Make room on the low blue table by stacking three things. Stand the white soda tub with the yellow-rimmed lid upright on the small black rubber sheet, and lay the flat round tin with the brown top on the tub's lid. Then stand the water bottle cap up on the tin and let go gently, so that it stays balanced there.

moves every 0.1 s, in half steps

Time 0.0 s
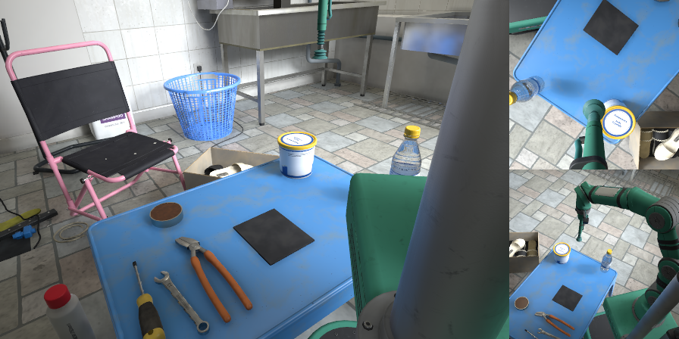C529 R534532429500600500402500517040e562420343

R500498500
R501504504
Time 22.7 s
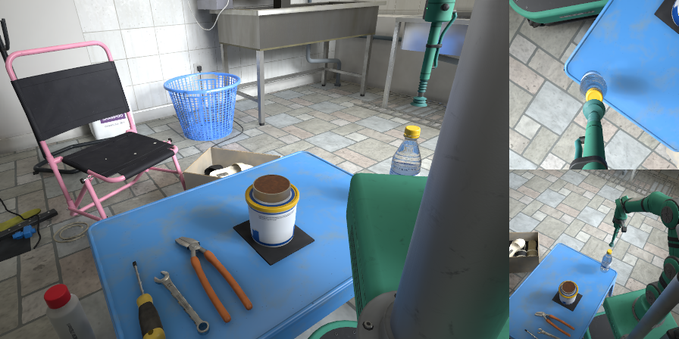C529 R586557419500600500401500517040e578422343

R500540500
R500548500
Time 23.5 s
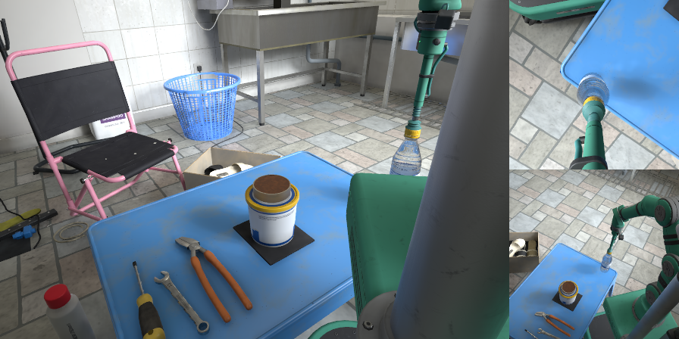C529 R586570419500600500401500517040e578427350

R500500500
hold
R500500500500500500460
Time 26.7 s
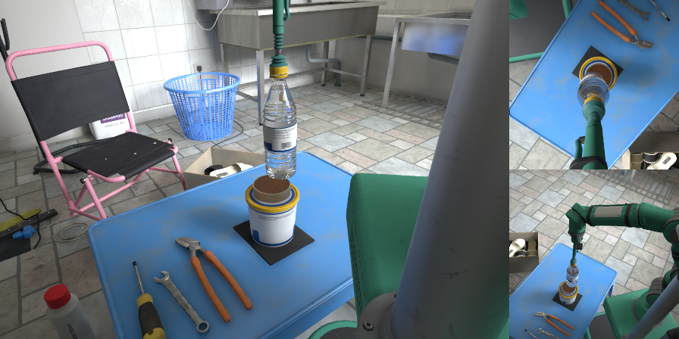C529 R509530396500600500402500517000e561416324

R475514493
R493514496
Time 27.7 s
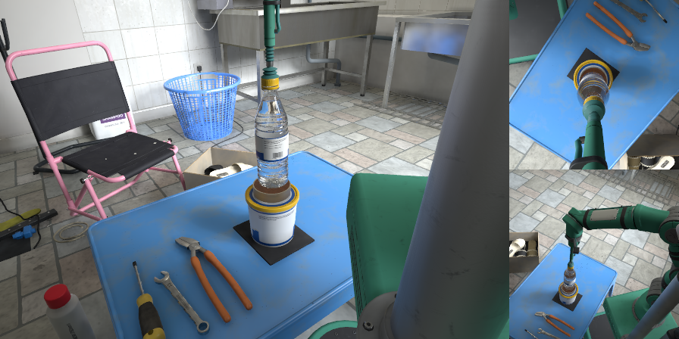C529 R506534396500600500402500517000e559417326

R500500500
R500502500
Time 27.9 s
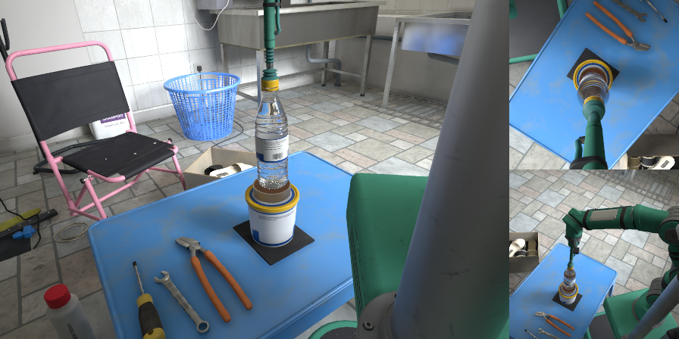C529 R506535396500600500402500517000e559417326

R500502500
R500502500
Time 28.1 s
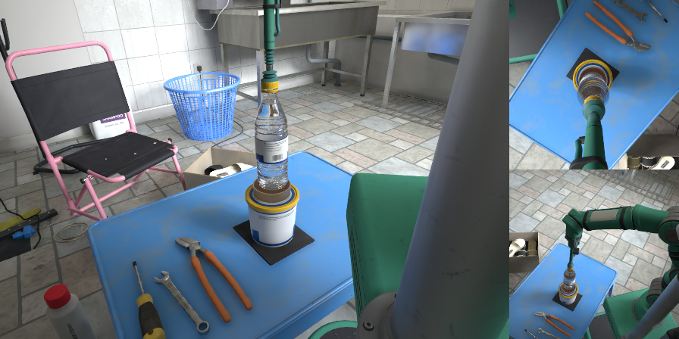C529 R506535396500600500402499517000e559417327

R500496500
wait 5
R502500501500500500530
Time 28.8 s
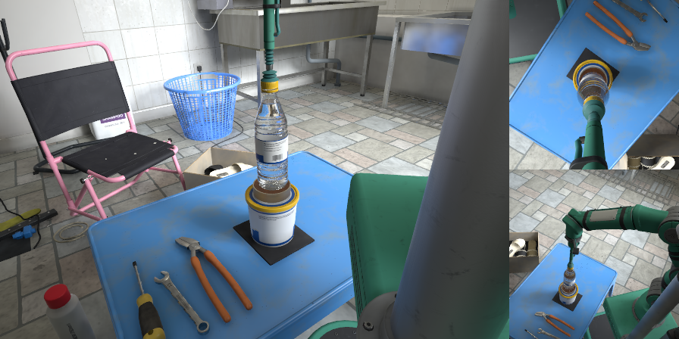C529 R506535396500600500402500517000e559417327

hold
hold
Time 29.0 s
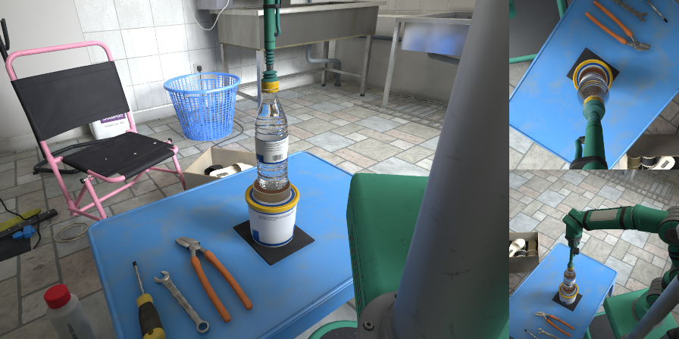C529 R506535396500600500402499517000e559417327

hold
hold
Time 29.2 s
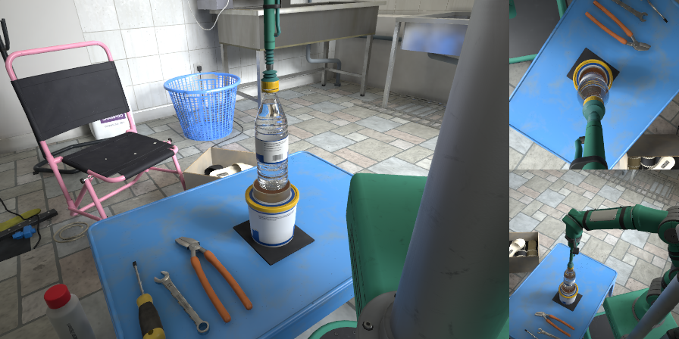C529 R506535396500600500402500517040e559417327

R501498498
hold
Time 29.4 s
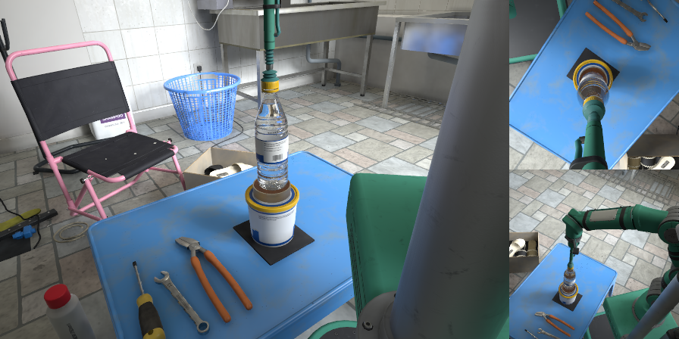C529 R506535396500600500402500517040e559417327

hold
hold
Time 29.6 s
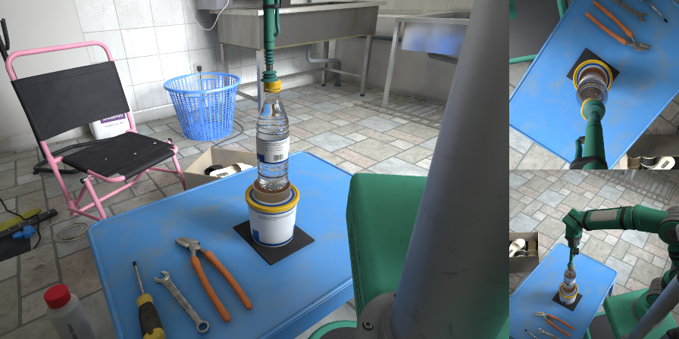C529 R506535396500600500402500517040e559417327

R502492501
R502482499
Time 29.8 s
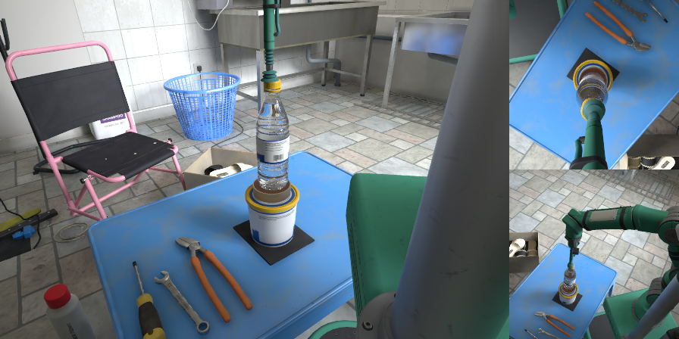C529 R506535396500600500402500517040e559417326

R506468493
R513458485
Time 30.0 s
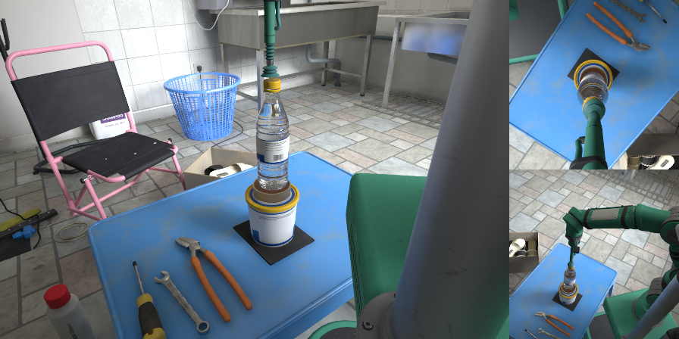C529 R506532395500600500402500517040e560416325

R524456470
R535458454
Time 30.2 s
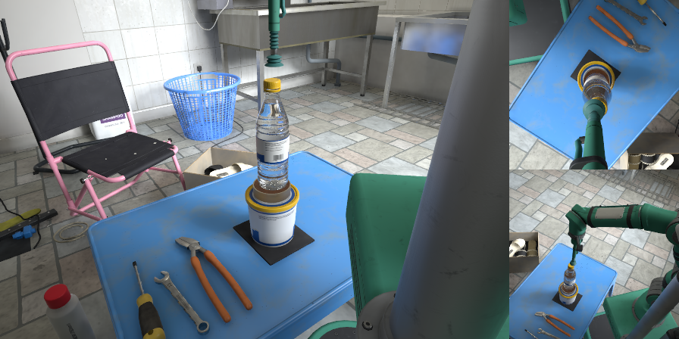C529 R508528393499600500402499517040e563415320

R540464449
R539472453
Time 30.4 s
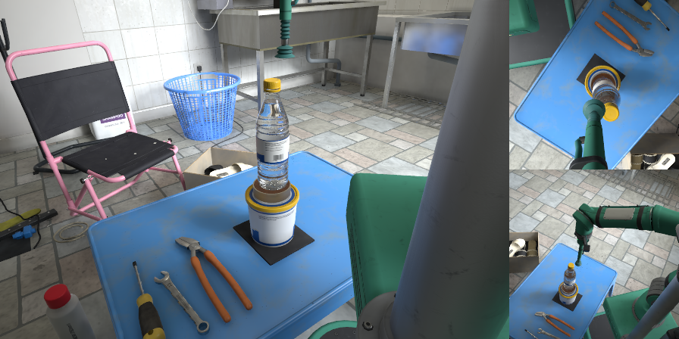C529 R513523386499600501402499517040e569413314

R529482465
R517488478
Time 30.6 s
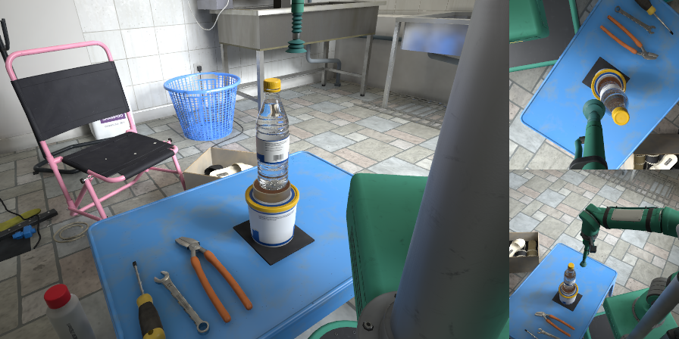C529 R516521382499600501402499517040e572413309

R507494490
R503498497
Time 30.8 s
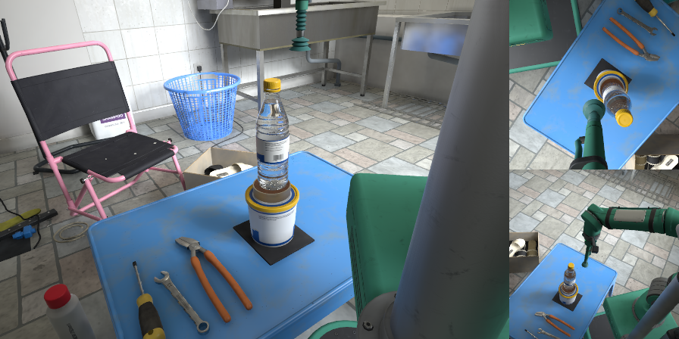C529 R517520381499600501402499517040e573413308

hold
hold
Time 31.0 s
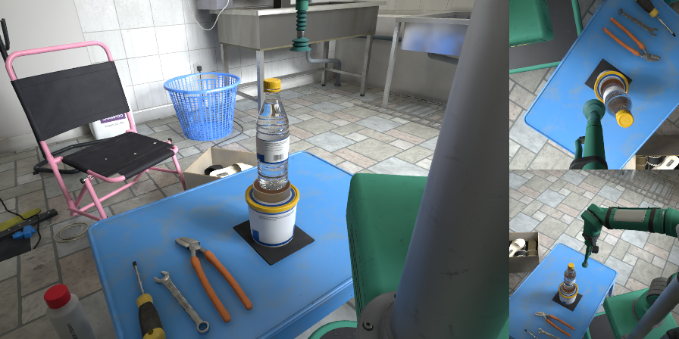C529 R517520381500600500402500517040e573413308

hold
hold
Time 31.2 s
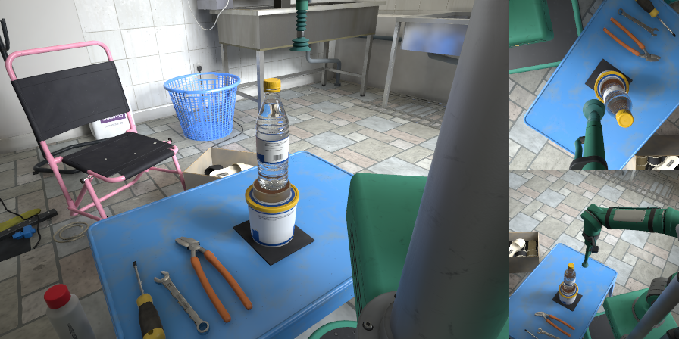C529 R517520381500600500402500517040e573413308

hold
hold
